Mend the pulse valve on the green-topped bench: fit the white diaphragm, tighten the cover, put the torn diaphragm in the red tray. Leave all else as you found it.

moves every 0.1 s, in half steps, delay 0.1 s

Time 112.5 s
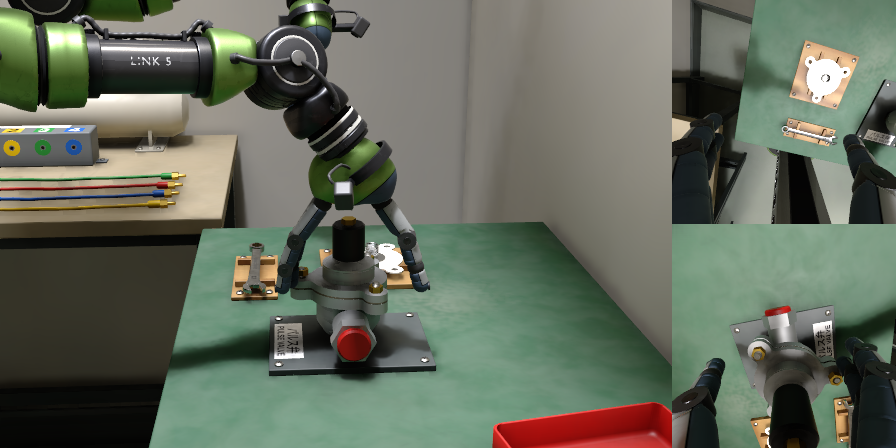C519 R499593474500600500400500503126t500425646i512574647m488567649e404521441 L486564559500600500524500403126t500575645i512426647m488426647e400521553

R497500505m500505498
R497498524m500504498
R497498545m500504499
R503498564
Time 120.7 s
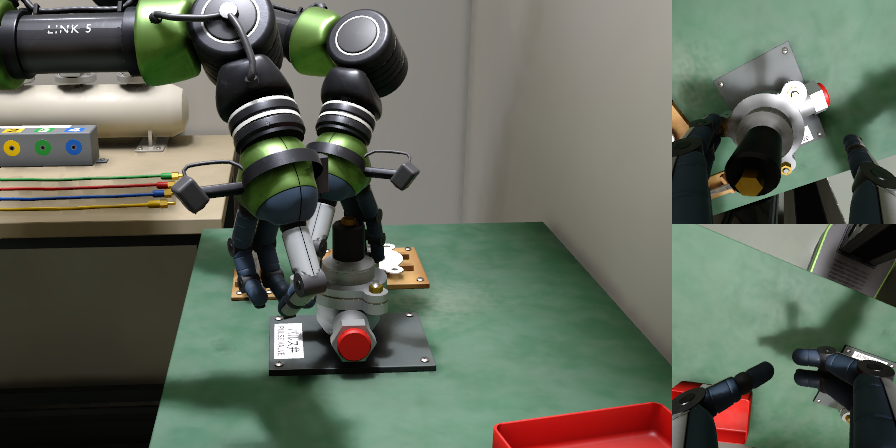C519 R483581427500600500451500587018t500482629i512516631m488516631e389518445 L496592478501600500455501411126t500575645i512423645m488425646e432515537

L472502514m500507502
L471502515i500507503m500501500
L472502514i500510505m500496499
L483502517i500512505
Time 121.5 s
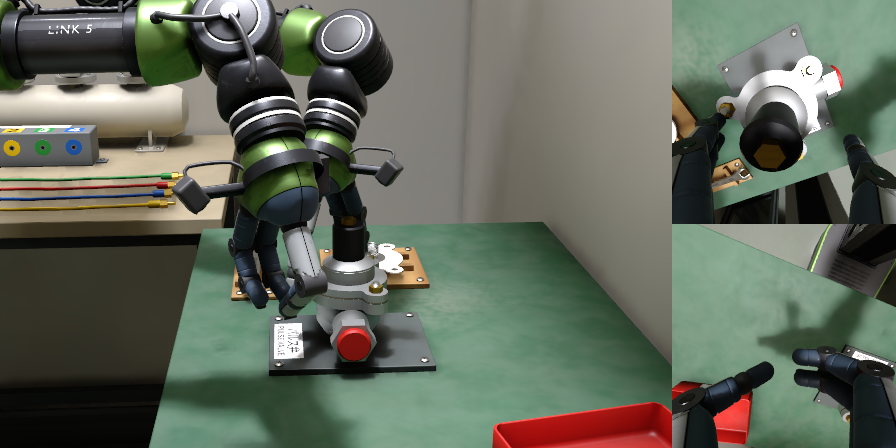C519 R483581427500600500451500587018t500482629i512516631m488516631e389518445 L494592483500600501456500410126t500575645i512429648m488426647e429517540

L563500466i500503501
L550500460i500502500
L523498459i500497499
R497498500 L495498470i500495498
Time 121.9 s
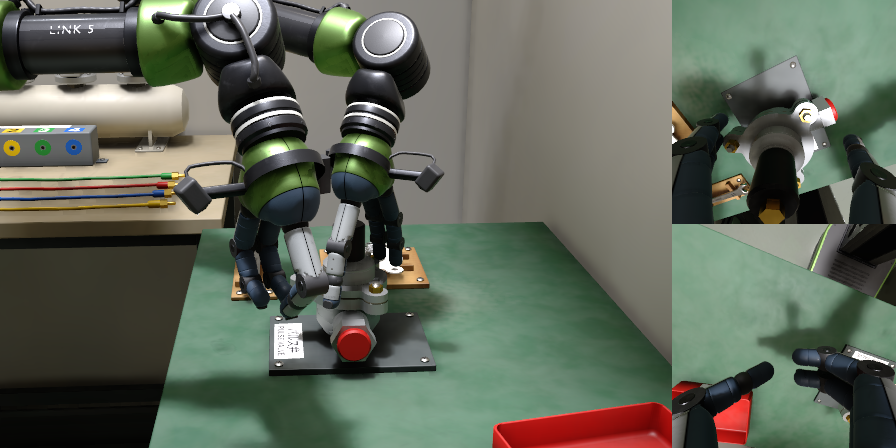C519 R484581427500600500451500587018t500482629i512516631m488516631e389518445 L503592477499600500456500410126t500575645i512431648m488426646e439512534

L481498487
L477498504
L476498513
L475500514
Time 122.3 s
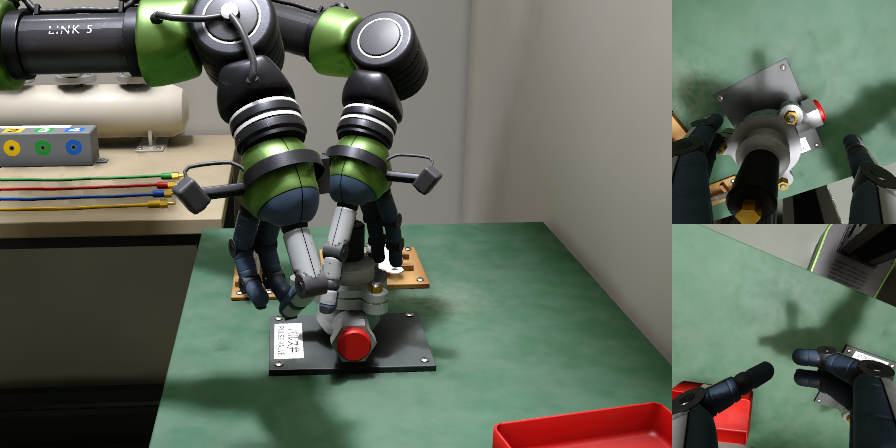C519 R484581427500600500451500587018t500482629i512516631m488516631e389518445 L501592475501600500455500411126t500575645i512427647m488424646e438513534

L471502515m500502501
L468502515m500506503
L469502513m500510504
L472502511m500512505
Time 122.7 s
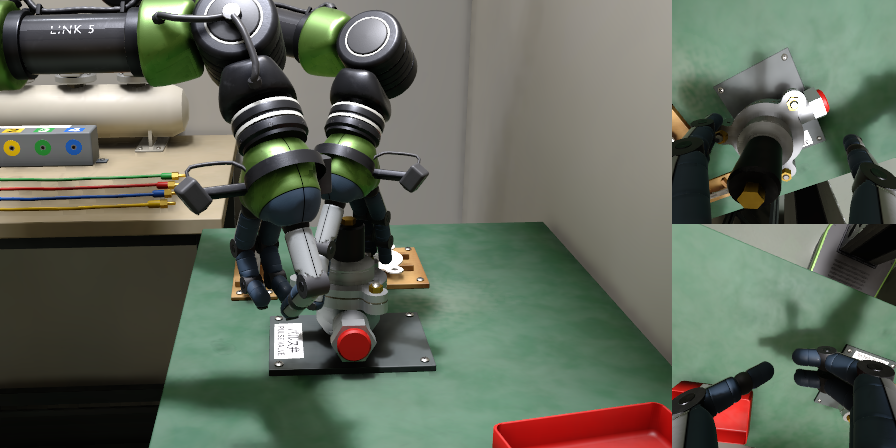C519 R484581427500600500451500587018t500482629i512516631m488516631e389518445 L497592477500600501455501411126t500575645i512426647m488419644e433515537

L477502510m500512505
L475502511m500511504
L472502514
L469500513i500507503m500505502
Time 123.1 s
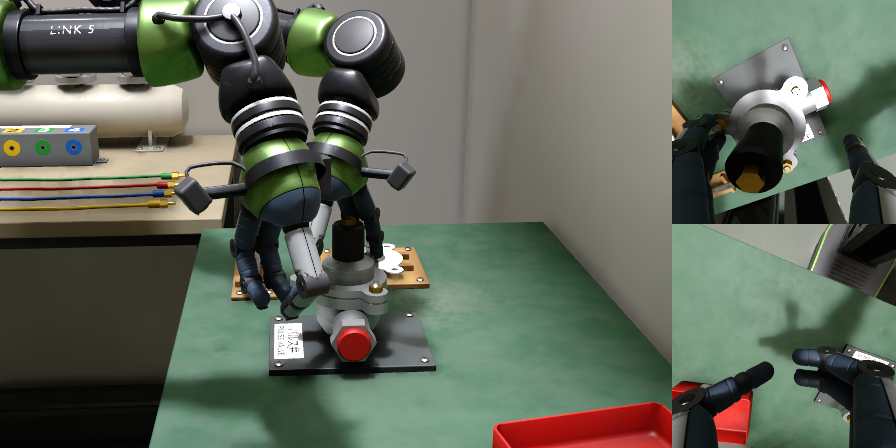C519 R484581427500600500451500587018t500482629i512516631m488516631e389518445 L495592479500600501455501411126t500575645i512418643m488431648e430516538

L469500513i500511505m500498500
L480500517i500513505m500495498
L501500523i500513505m500494498
L526500520i500508503
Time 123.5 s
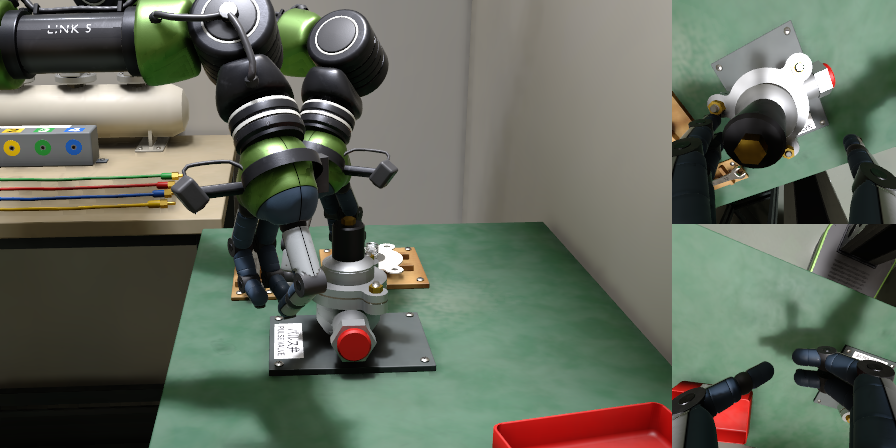C519 R483581427500600500451500587018t500482629i512516631m488516631e389518445 L491592481500600500456500410126t500575645i512428647m488428647e427517541

L544500504
L558500484i500502501
L563500466i500502501
L550500460i500502501
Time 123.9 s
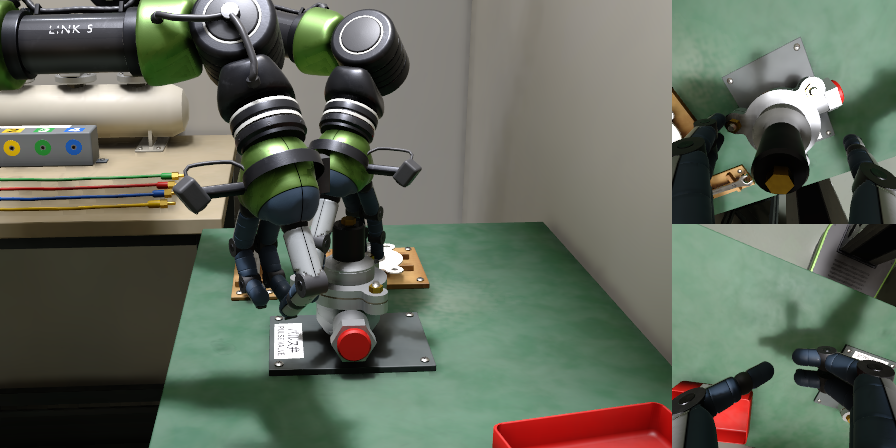C519 R484581427500600500451500587018t500482629i512516631m488516631e389519445 L500592480500600500456500410126t500575645i512431648m488426647e435514537

L521498460i500497499
L495498470i500496498
L481498487i500496498
L479498503i500497499m500501500
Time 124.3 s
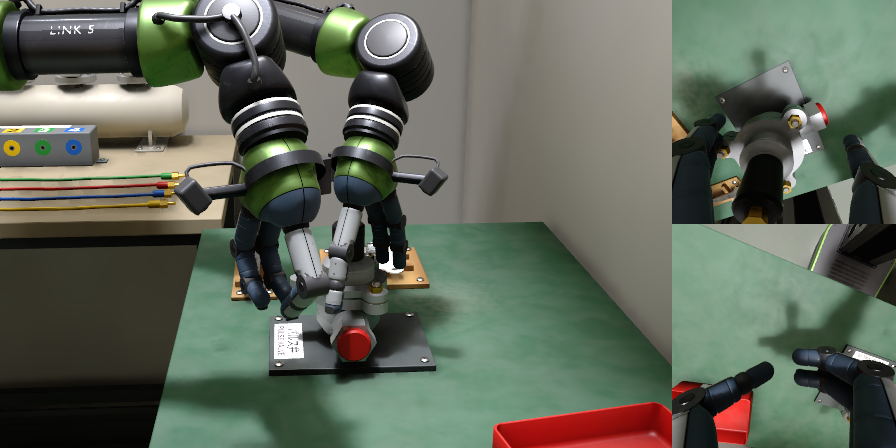C519 R484581427500600500451500587018t500482629i512516631m488516631e389518445 L502592475500600501456500410126t500575645i512428647m488425646e439512533

L478498511
L475500514
L469502516m500503501
L466500516
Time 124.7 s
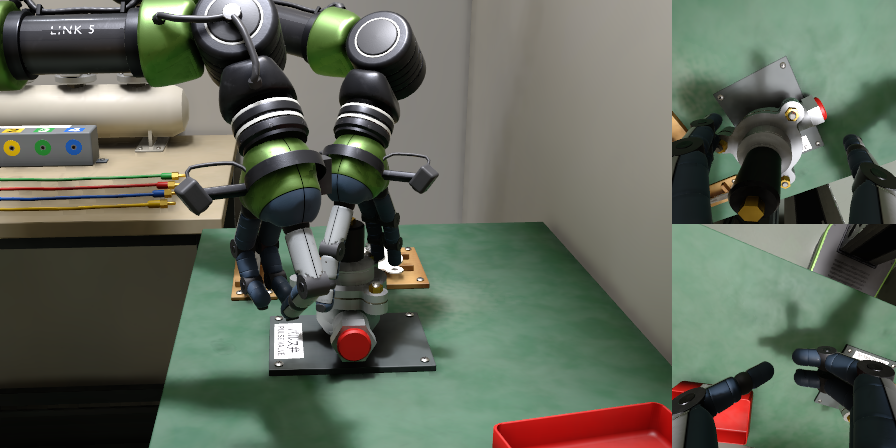C519 R484582427500600500451500587018t500482629i512516631m488516631e389518445 L500592476500600500454500411126t500575645i512426647m488419643e436514535

L466500513m500510504
L472498511m500512505
L477500510m500513505
L477502510
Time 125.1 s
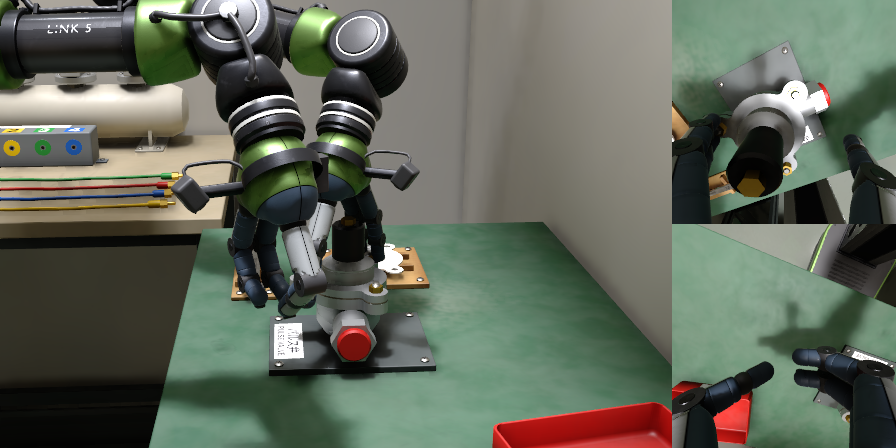C519 R483581427500600500451500587018t500482629i512516631m488516631e389518445 L496592478501600500455500411126t500575645i512422645m488426646e432515537

L472502511i500505502m500507503
L469500513i500508503
L469500513i500512505m500498500
L480500517i500514505m500495498
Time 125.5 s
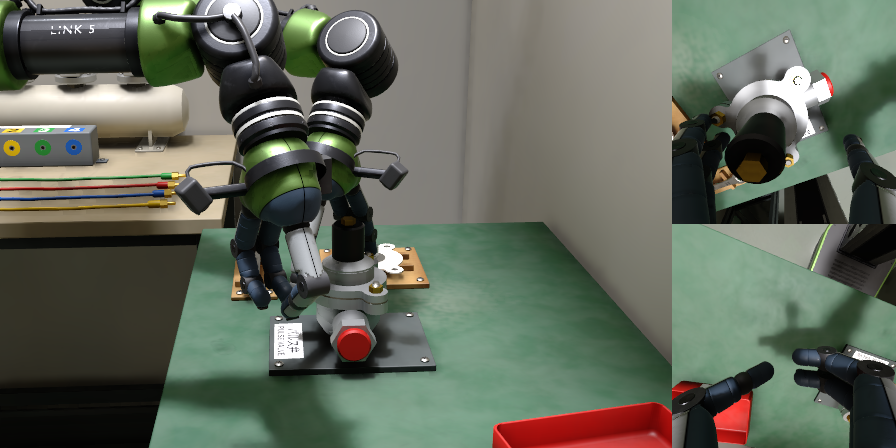C519 R484581427500600500451500587018t500482629i512516631m488516631e389518445 L492592480500600501456501410126t500575645i512419644m488432649e428517540

L501500523i500513505m500494498
L513500524i500509503
L513500518
L505500509i500503501
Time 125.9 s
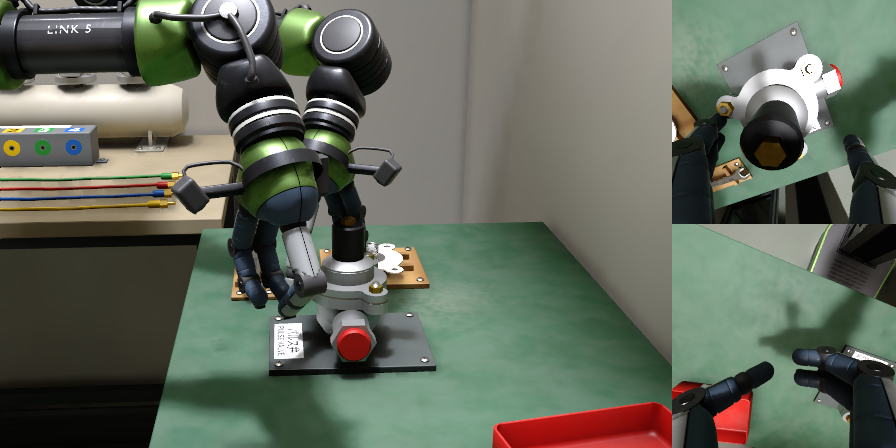C519 R484581427500600500451500587018t500482629i512516631m488516631e389519445 L493592483500600500456500410126t500575645i512431648m488426647e427517541

Li500501501
Li500499500
Li500498500
L502500499i500497499
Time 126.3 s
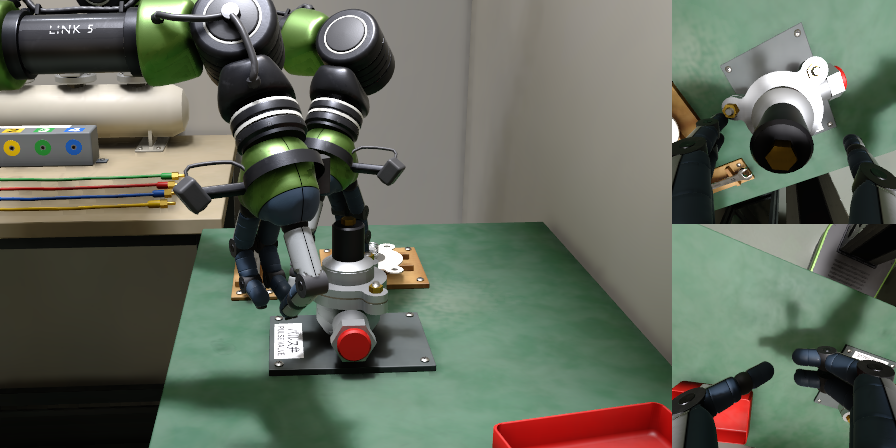C519 R483581427500600500451500587018t500482629i512516631m488516631e389518445 L493592484500600500456500410126t500575645i512431648m488426647e427517541

L519498491i500497499
L541498483i500497499
L559498470i500497499
L559498462
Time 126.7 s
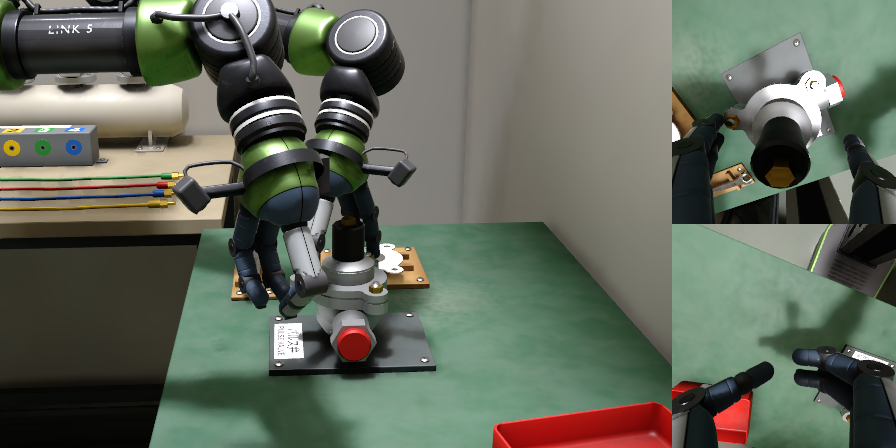C519 R484581427500600500451500587018t500482629i512516631m488516631e389518445 L498592481500600500456500410126t500575645i512427647m488426647e433515538

L537498460
L508498464
L486498481
L478498496
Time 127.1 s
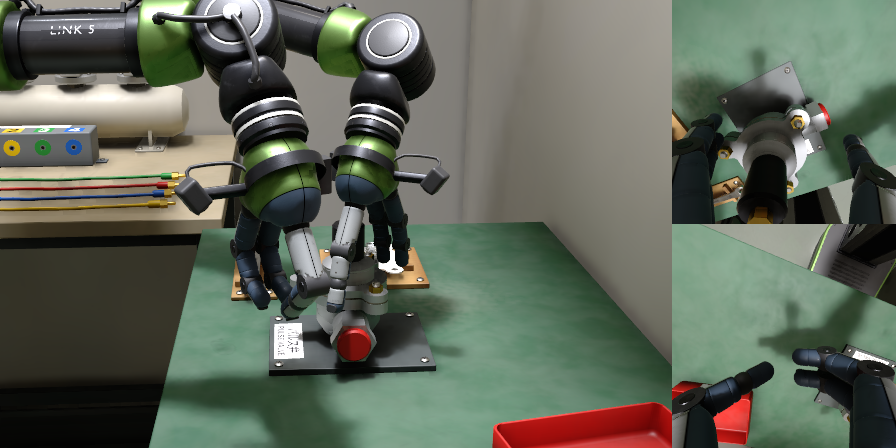C519 R484581427500600500451500587018t500482629i512516631m488516631e389518445 L503592475500600501456500410126t500575645i512426647m488425647e439512533

L475498508
L476500513
L473502515m500502500
L469502516
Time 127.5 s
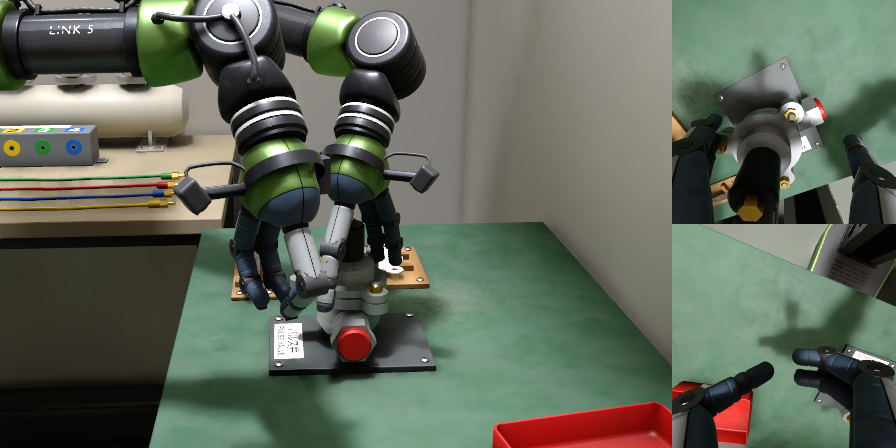C519 R484582427500600500451500587018t500482629i512516631m488516631e389518445 L501592476501600500454500411126t500575645i512426647m488421644e437513535

L465500515m500507502
L468498512m500511504
L474500510m500513505
L477500510i500501500m500511505
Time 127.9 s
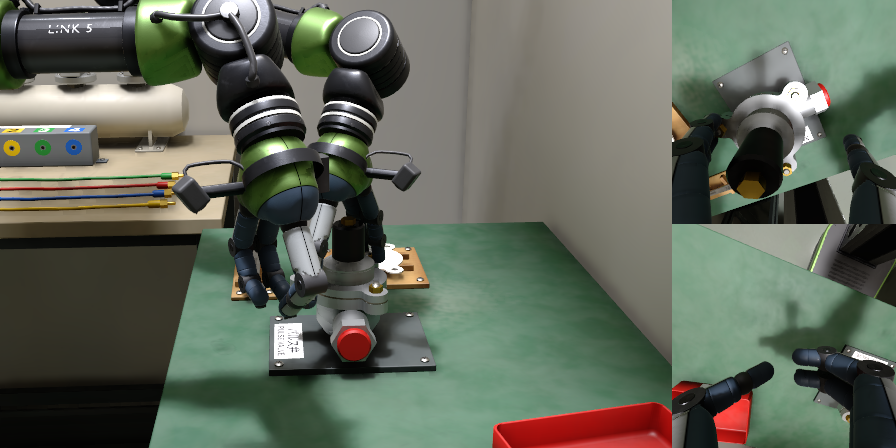C519 R483581427500600500451500587018t500482629i512516631m488516631e389518445 L496592478501600500455500411126t500575645i512423645m488424645e432515537

L475502511m500508504
L471500512i500507503
L471500512i500511504m500500501
L472500514i500513505m500496498
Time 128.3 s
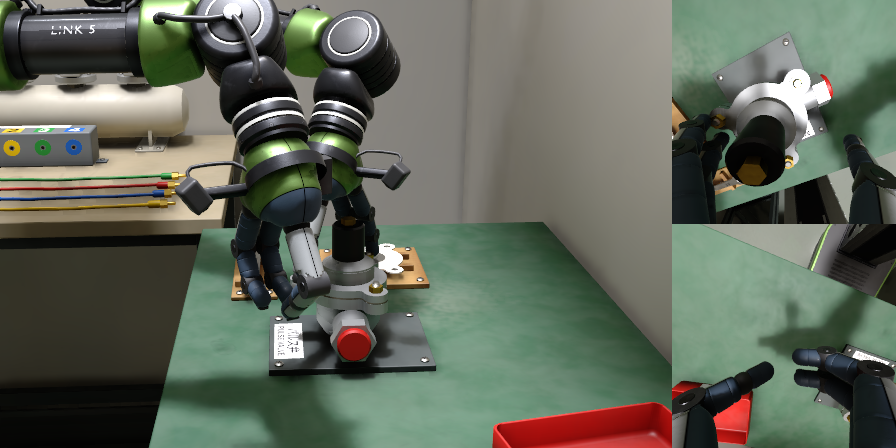C519 R484581427500600500451500587018t500482629i512516631m488516631e389518445 L493592480500600501455501411126t500575645i512418643m488431649e428517539

L490500519i500515506m500495498
L511500522i500512505
L535500512i500508503
L551500495i500504502
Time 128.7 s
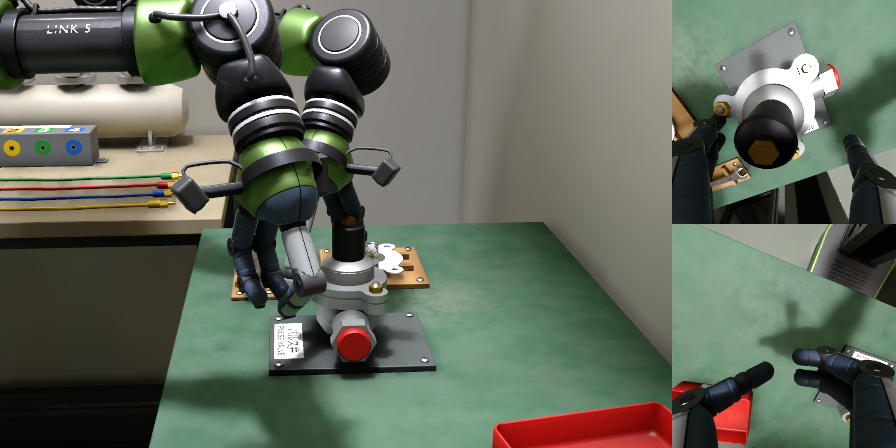C519 R483581427500600500451500587018t500482629i512516631m488516631e389518445 L493592483500600501456500410126t500575645i512430648m488427647e428517541

L563500475i500502501
L561500463
L537500460i500499500
L508498464i500496498
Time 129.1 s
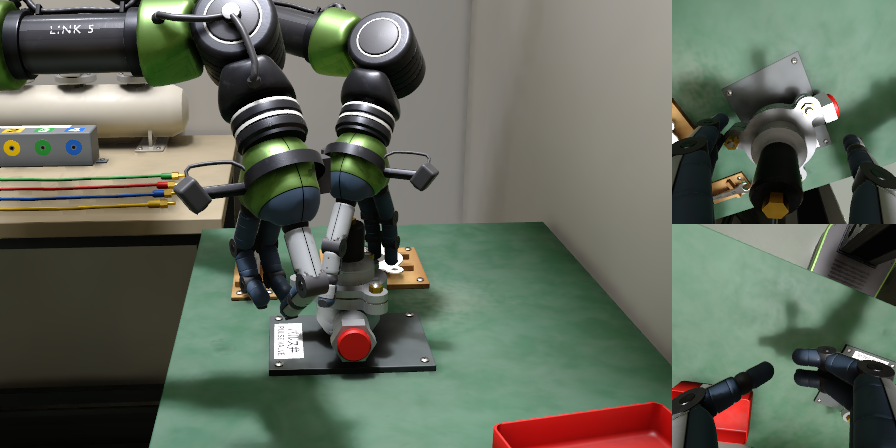C519 R484581427500600500451500587018t500482629i512516631m488516631e389519445 L503592478499600500456500410126t500575645i512431649m488426647e439512535

L486498478i500495498
L478496496
L475498508
L476500513
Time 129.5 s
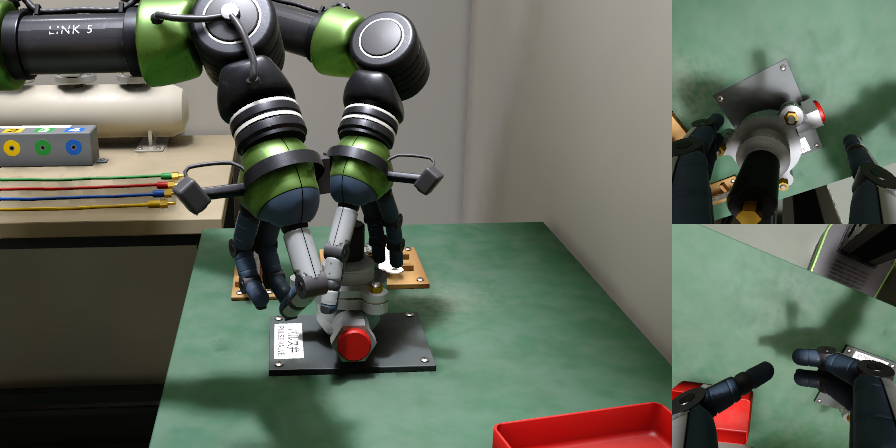C519 R483581427500600500451500587018t500482629i512516631m488516631e389518445 L501592475501600500455500411126t500575645i512427647m488425646e438513534

L473502515i500499500
L468502518
L463502519
L465500515m500509504
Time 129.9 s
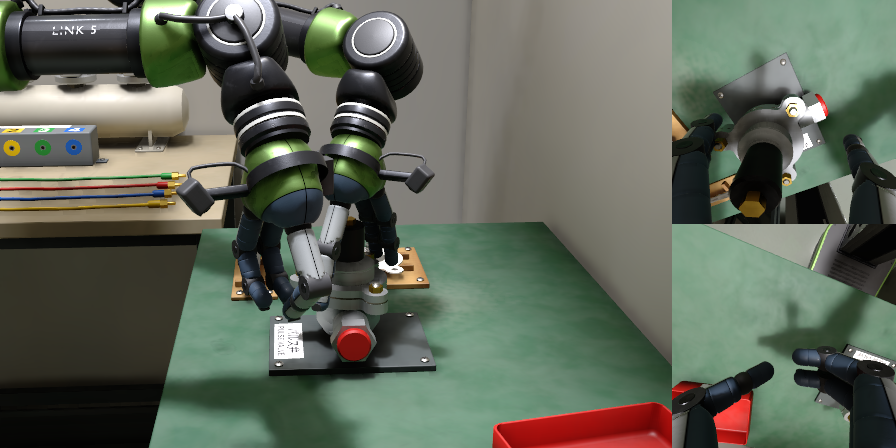C519 R484581427500600500451500587018t500482629i512516631m488516631e389518445 L498592477500600500454500411126t500575645i512426647m488418643e434514536

L472498511m500512505
L477500510m500511504
L475502511i500503501m500509503
L471502512i500507503
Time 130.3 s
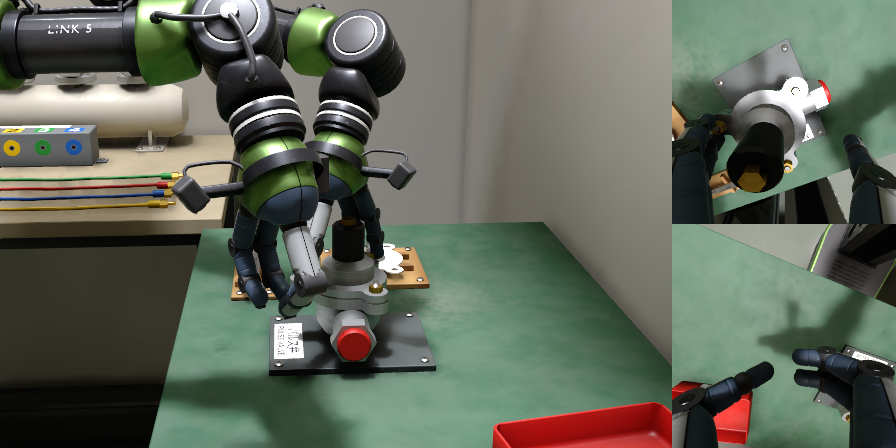C519 R484581427500600500451500587018t500482629i512516631m488516631e389518445 L495592479500600500455500411126t500575645i512418643m488429648e431516538

L469500511i500511504m500499500
L472500514i500513505m500496499
L489500520i500515505
L508500525i500511504m500497499
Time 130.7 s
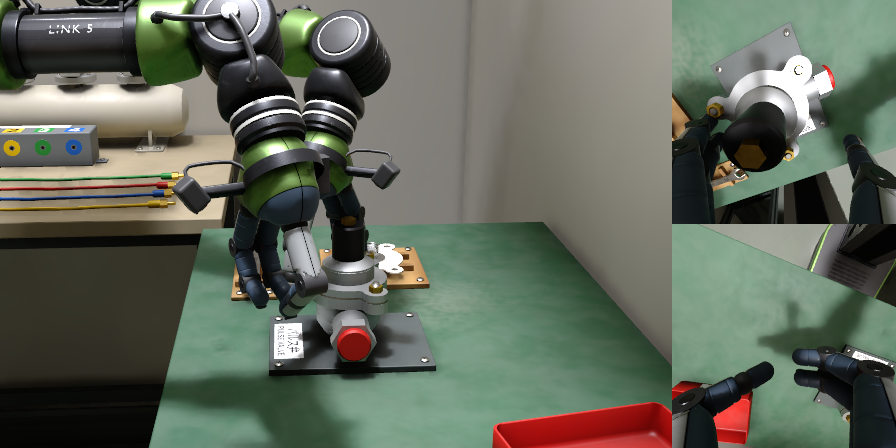C519 R483581427500600500451500587018t500482629i512516631m488516631e389518445 L491592481500600500456500410126t500575645i512427647m488428647e427517541

L514500522
hold
Li500501501
Li500499500
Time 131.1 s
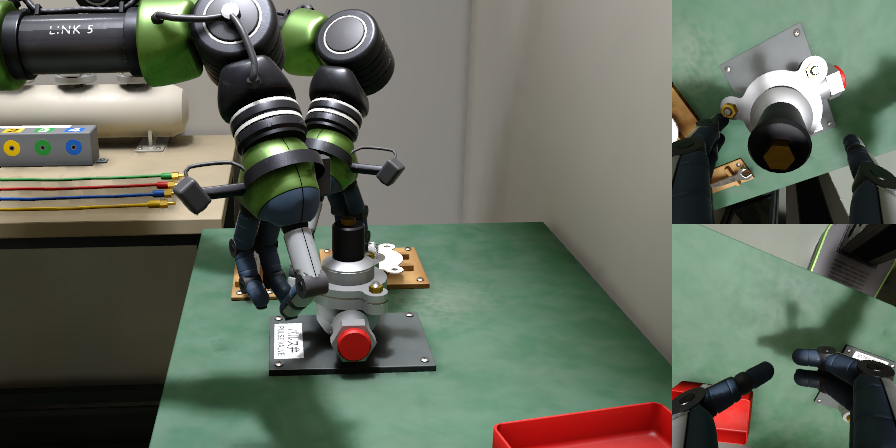C519 R484581427500600500451500587018t500482629i512516631m488516631e389519445 L493592484500600500456500410126t500575645i512432648m488427647e427517541

Li500498500
Li500497499
L498480501i500496499
L498444501i500496499
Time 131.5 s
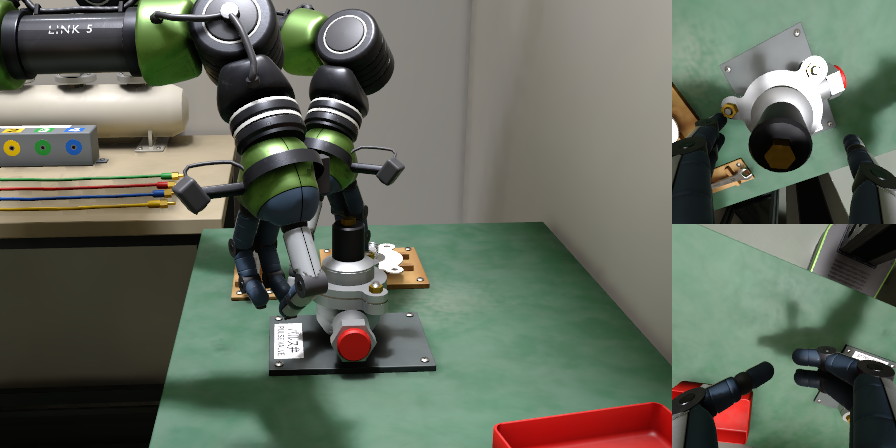C519 R483581427500600500451500587018t500482629i512516631m488516631e389518445 L493591484500600500456500410126t500575645i512429648m488427647e427517541

L498412501i500497499
L498394501
L498408515500496500500t500492500i500508499m500508499
L496440541500490500500t500488500i500512500m500511500
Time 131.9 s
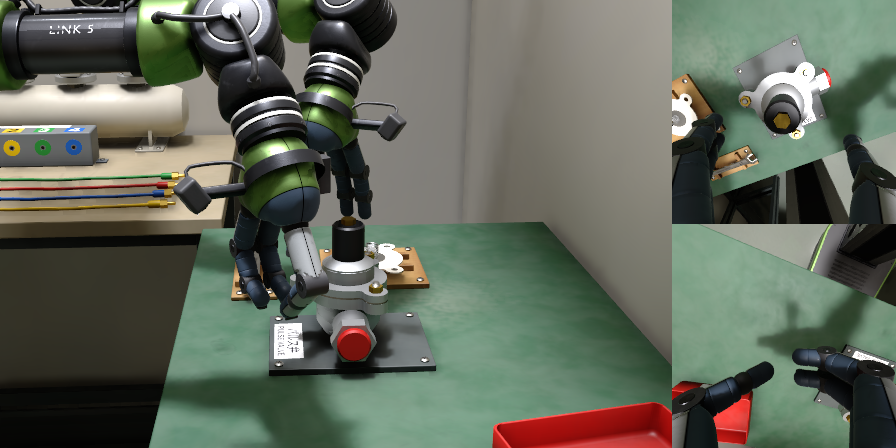C519 R484581427500600500451500587018t500482629i512516631m488516631e389518445 L493576484500600500456500410126t500574646i512428647m488428647e425518543

R498500515500498500500i500501500m500501500 L494470579500480500500t500488500m500511500
R496500544500494500500 L493484614500472500500t500489499i500510499m500511499
R493500583500488500500 L492486637500466500500t500489500i500510500m500511500
R493500620500482500500 L490486647500462500500t500489500i500511500m500511500
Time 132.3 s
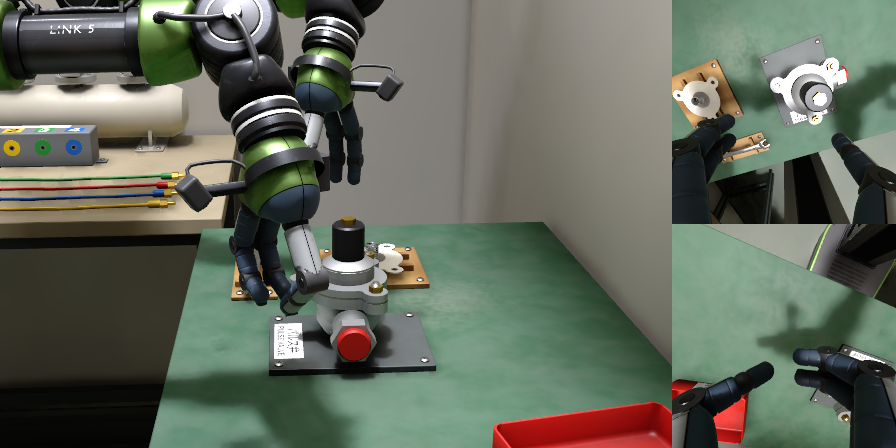C519 R483582433500600500449500586018t500482629i512517631m488517631e388518443 L492572500500600500470500405098t500558645i512443647m488443647e417520549

R490502644500478500500 L490486650500460500500t500488500i500511500m500512500
R491504654500476500500 L490486650503462500500t500488500i500511500m500511500
R496506657501476502500 L492486650503462500500t500489500i500511500m500511500
R508512655503480500500 L492486650503462500500t500495500i500506500m500505500
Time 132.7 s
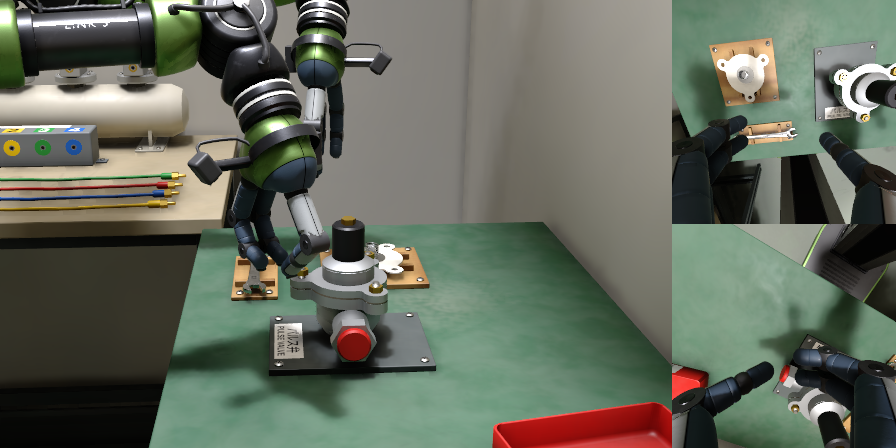C519 R482582457500600499438501578018t500482629i512517631m488517631e393519436 L490569526500600499492499400072t500545646i512455647m488456647e406521554

R516518637503486500500 L492488650503462500500t500492500i500506500m500506500
R521528606 L492488650503462500500t500497500i500503500m500503500
R520532572 L493488638502464499500i500502500m500502500
R515534545 L492490619502470499500t500487498i500511499m500511499
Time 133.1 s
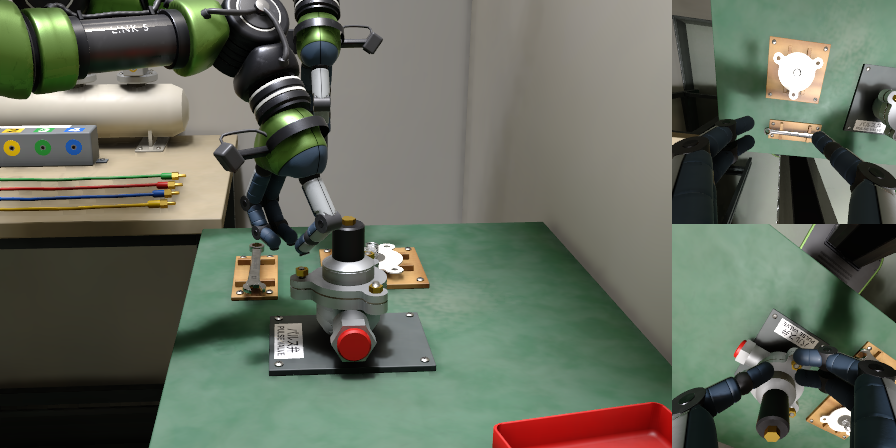C519 R485587477500600499433501574018t500482629i512517631m488517631e404521439 L489567551500600499515499401062t500539646i512460647m488461647e401521554

R510532526 L493492583503478500500t500499500i500503500m500502500
R502532511 L496494544503488500500t500493499i500506499m500506499
R500528503 Lt500505500i500497500m500497500
R499522498 Lt500504500
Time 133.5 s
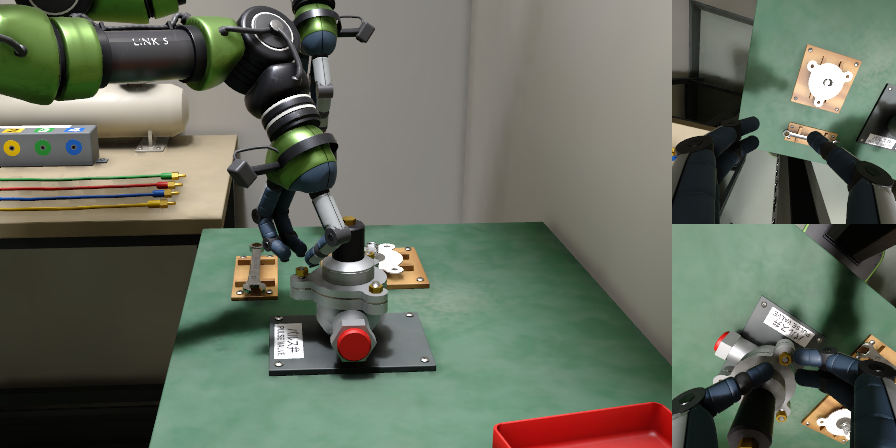C519 R486592481500600500433500574018t500482629i512517631m488517631e407521441 L488566561500600500524500403050t500533645i512466646m488466646e401521554

R499514498
hold
hold
hold
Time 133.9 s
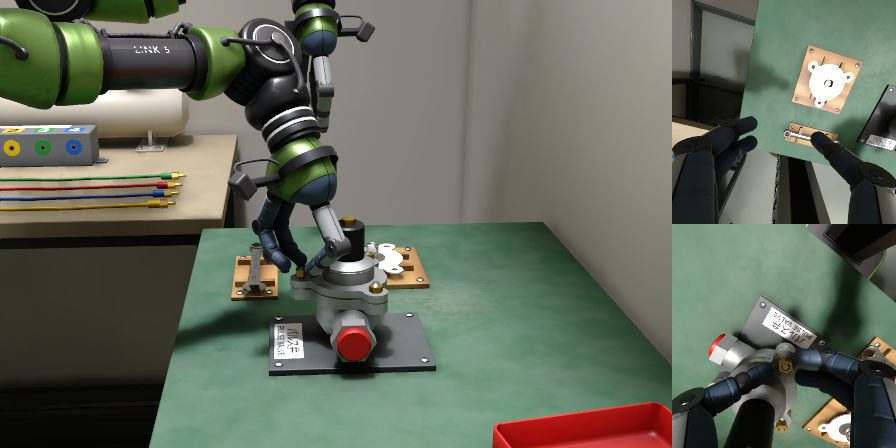C519 R486594481500600500433500574018t500482629i512517631m488517631e407521441 L488566561500600500524500403058t500538645i512463646m488463646e401521554

hold
hold
R499500498
L499500498
hold
hold
R499498498
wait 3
R499500498500502500500t500504501i500496500m500496500
Ri500495500m500495500
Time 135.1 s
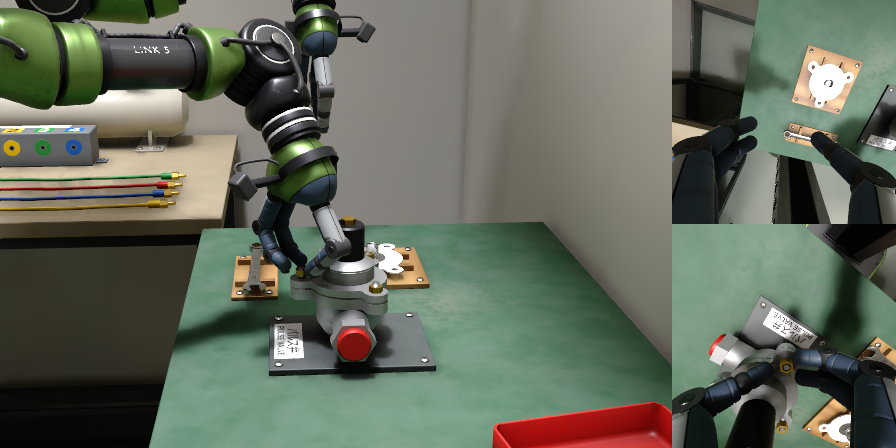C519 R486594480500600500433500575018t500482629i512517631m488517631e407521441 L488566561500600500524500403058t500538645i512463646m488463646e401521554

Rt500505500i500495500m500495500
R497498500t500505500i500495500m500495500
Rt500506500i500495500m500495500
Rt500505500i500495500m500495500
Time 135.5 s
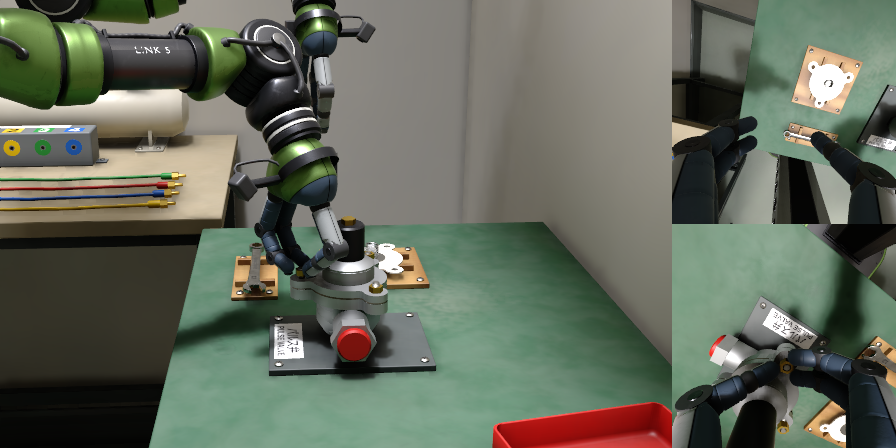C519 R486594480500600500434500575005t500488630i512511631m488511631e408521441 L488566561500600500524500403058t500538645i512463646m488463646e401521554

Rt500505500i500495500m500495500
Rt500500499i500495500m500499500
Rt500504497i500498498m500497498
Rm500497497
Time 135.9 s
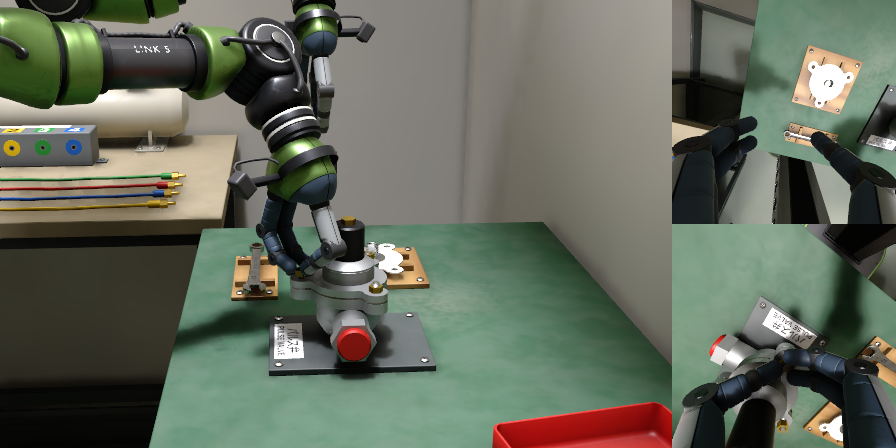C519 R486594480500600500434500575001t500490630i512507631m488509632e407521441 L488566561500600500524500403058t500538645i512463646m488463646e401521554

Rt500506497i500498498m500495497
Rt500503500
R499500498t500503499m500496498
R499498498t500504498i500496498
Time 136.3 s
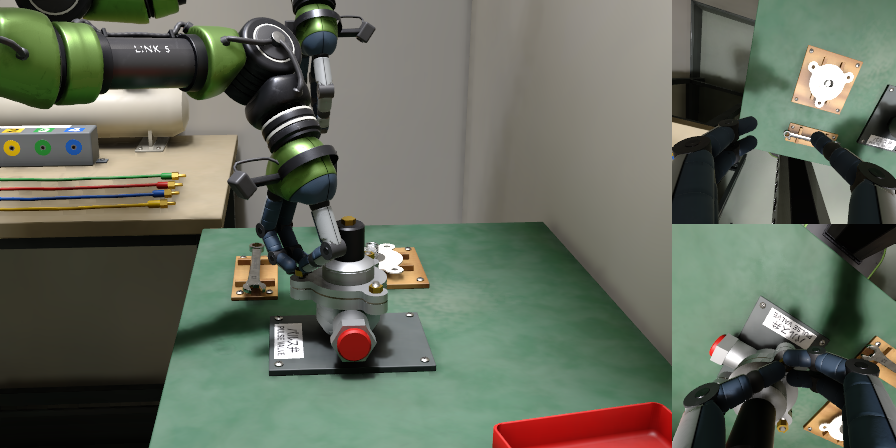C519 R486594481500600500434500575000t500493629i512508631m488509631e408521441 L488566561500600500524500403058t500538645i512463646m488463646e401521554

Rm500495498
R499498498t500505497m500495497
Ri500495497m500494497
R499496498t500506497
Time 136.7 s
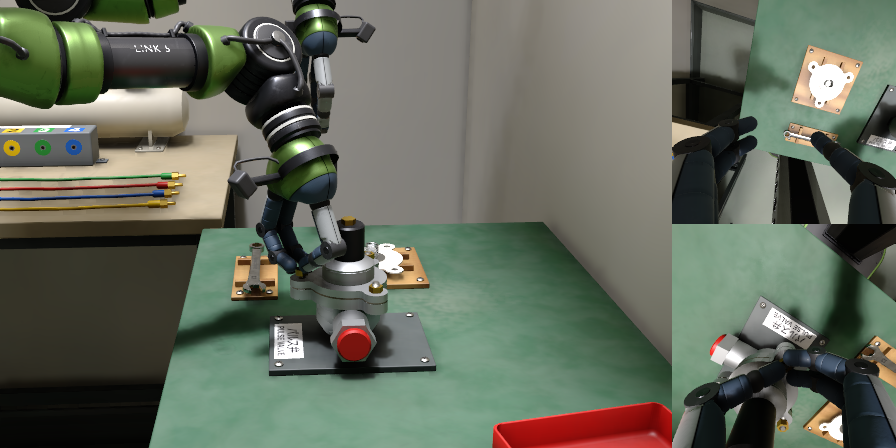C519 R486594481500600500434500575000t500493628i512508631m488509631e408521441 L488566561500600500524500403058t500538645i512463646m488463646e401521554

R499494498t500506496i500494496m500493496
R499492498t500507496
R499492498
R497488500
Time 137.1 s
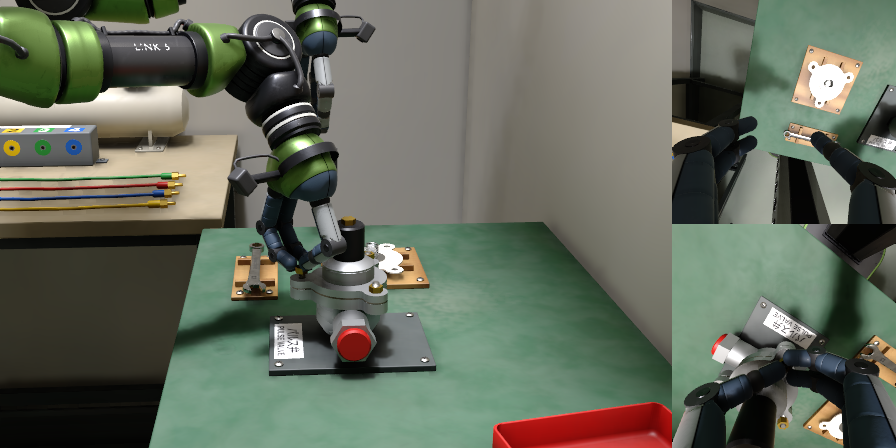C519 R486593480500600500434500575000t500493629i512508631m488509631e407521441 L488566561500600500524500403058t500538645i512463646m488463646e401521554

R497484500
R497480500
R499478498
R499482498
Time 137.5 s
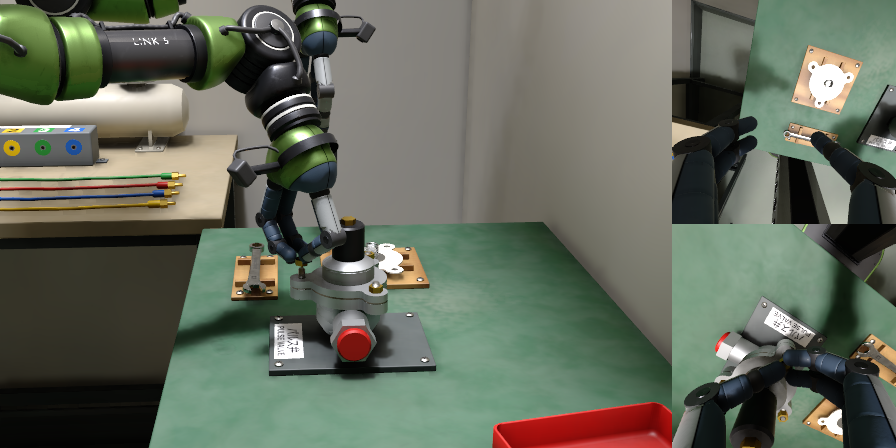C519 R486590480500600500434500575000t500493629i512508631m488509631e407521441 L488566561500600500524500403058t500538645i512463646m488463646e401521554

hold
hold
hold
R465498490
R432496480
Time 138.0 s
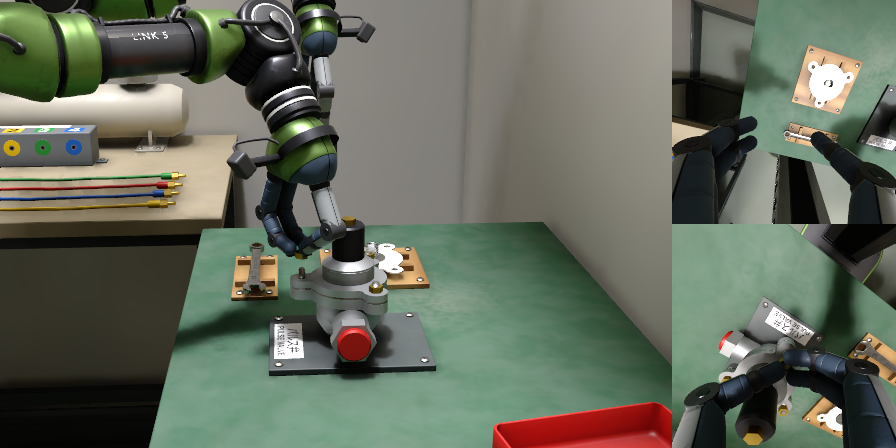C519 R486588480500600500434500575000t500493629i512508631m488509631e406521440 L488566561500600500524500403058t500538645i512463646m488463646e401521554

R407500469
R406506468
R425534475
R449564484
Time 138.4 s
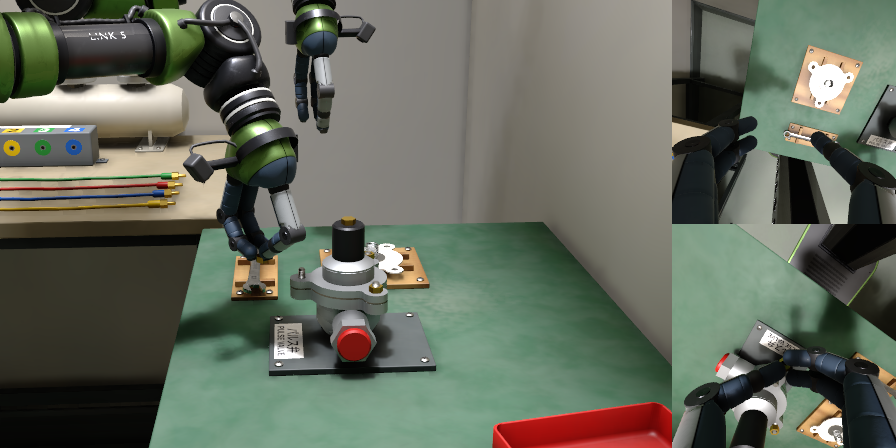C519 R472589476500600500434500575000t500493629i512508631m488509631e396519430 L488566561500600500524500403058t500538645i512463646m488463646e401521554

R475588493
R490598498 L500500500
R497596500t500507495
R497588500t500508494i500493496m500492496
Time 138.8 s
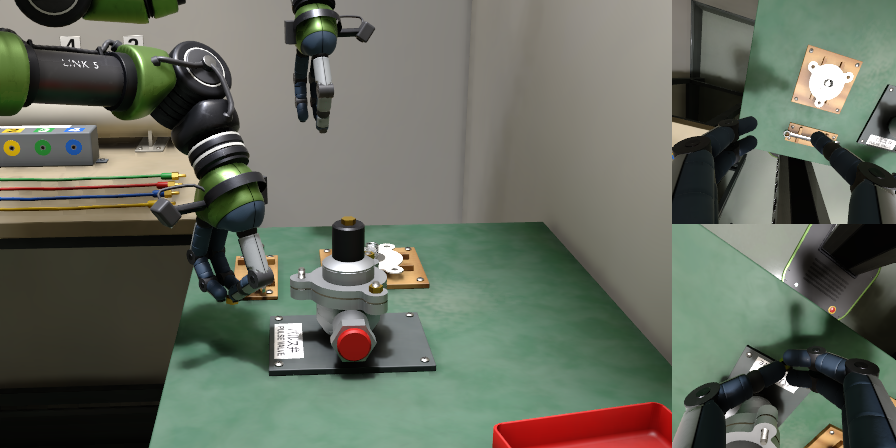C519 R467604474500600500434500575000t500493629i512508631m488509631e398519431 L488566561500600500524500403058t500538645i512463646m488463646e401521554

R497564500t500509493i500492495m500491495
R497540500t500510493
R499524498
R499516498t500506496i500494497m500494497
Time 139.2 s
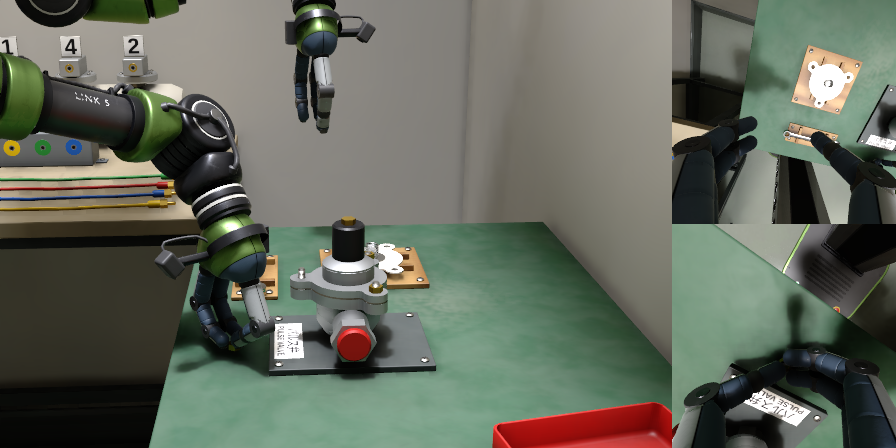C519 R467614474500600500434500575000t500493628i512508631m488509631e400520434 L488566561500600500524500403058t500538645i512463646m488463646e401521554

Rt500502499i500498499m500498499
Rt500499500i500501500m500501500
R497502500t500498500i500502500m500502500
Rt500496500i500504500m500504500
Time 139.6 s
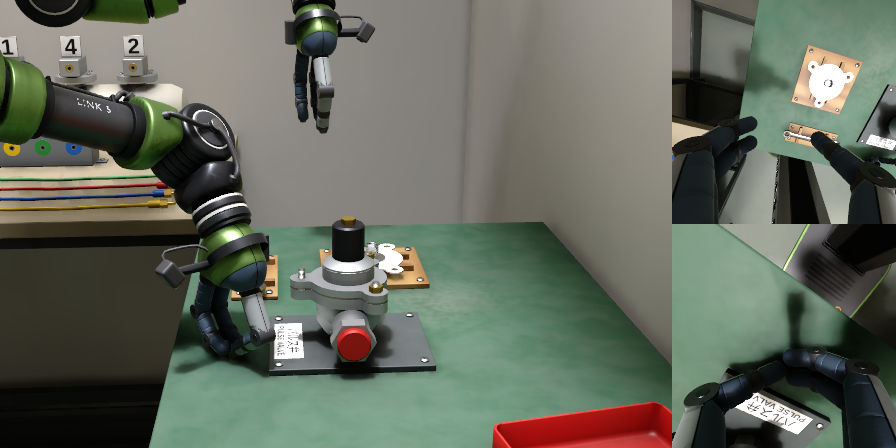C519 R467616474500600500434500575000t500493628i512508631m488509631e401520434 L488566561500600500524500403058t500538645i512463646m488463646e401521554

Rt500494501i500505500m500505500
Rt500488501i500509500m500508500
Rt500491501i500507500
hold
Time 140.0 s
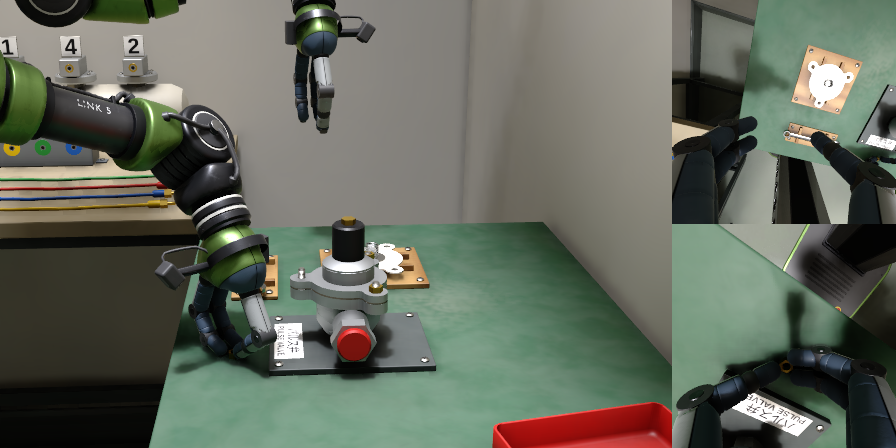C519 R467616474500600500434500575014t500484629i512515631m488515631e401520434 L488566561500600500524500403058t500538645i512463646m488463646e401521554

Rm500502499
hold
hold
R499492498
R499482498
